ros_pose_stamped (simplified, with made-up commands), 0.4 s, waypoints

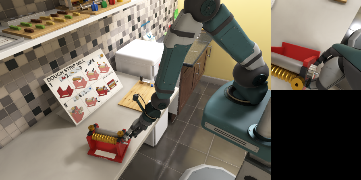R 372 380 945, 24 86 -44, 23 -49 -84, 25, tips 15 19 125, 15 75 125, 7 42 70. Base. Camera -51 699 1585, 59 -55 -59, -72 -69 -8
pose: {position: {x: 0.3722, y: 0.3804, z: 0.9445}, orientation: {x: -0.848, y: -0.040, z: -0.166, w: 0.501}}
gripper: {position: 0.0248}
thumb: {thumb_x: 0.0152, thumb_y: 0.0188, thumb_z: 0.1246}
index: {index_x: 0.0150, index_y: 0.0747, index_z: 0.1254}
middle: {middle_x: 0.0067, middle_y: 0.0424, middle_z: 0.0702}
base: {forward: 0.0000, left: 0.0000, turn_left: 0.000}

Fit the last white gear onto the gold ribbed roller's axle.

pose: {position: {x: 0.3577, y: 0.3666, z: 0.9645}, orientation: {x: -0.848, y: -0.048, z: -0.161, w: 0.503}}
gripper: {position: 0.0254}
thumb: {thumb_x: 0.0153, thumb_y: 0.0180, thumb_z: 0.1246}
index: {index_x: 0.0150, index_y: 0.0754, index_z: 0.1254}
middle: {middle_x: 0.0057, middle_y: 0.0435, middle_z: 0.0741}
base: {forward: -0.0001, left: 0.0000, turn_left: 0.001}
